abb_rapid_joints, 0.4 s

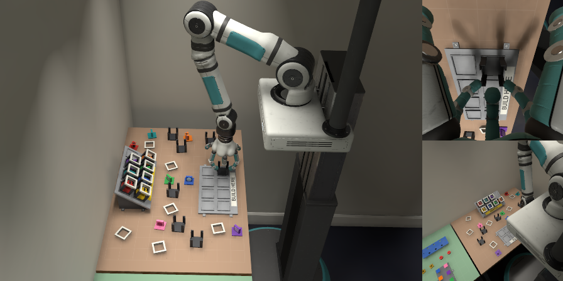R joints 17 64 137 0 -21 -144, 278 -65 907, 0 0 -100, -60 80 0, 97, tips 0 -119 127, 111 -36 130, 18 24 148, 12 -17 93, -28 -10 148. Torso joints 961. Base. Camera 361 1300 2219, -1 -76 -65, -100 0 3
MoveAbsJ [16.7,63.5,137.3,0.2,-21.0,-143.8], vmax, fine, tool0;
g_MoveTo 96.7;
Set_thumb [0.0,-118.5,127.5];
Set_index [111.3,-36.1,129.5];
Set_middle [17.6,24.1,147.9];
Set_ring [12.1,-16.7,92.8];
Set_little [-27.9,-10.0,147.8];
Set_torso [960.7];
Set_base [0.0,0.0,0.0];

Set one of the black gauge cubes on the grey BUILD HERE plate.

g_MoveTo 102.2;
Set_thumb [0.0,-118.9,127.4];
Set_index [111.3,-36.0,129.4];
Set_middle [23.1,31.2,147.8];
Set_ring [12.0,-16.7,92.8];
Set_little [-37.3,-13.0,147.5];
Set_base [-0.1,0.0,0.0];
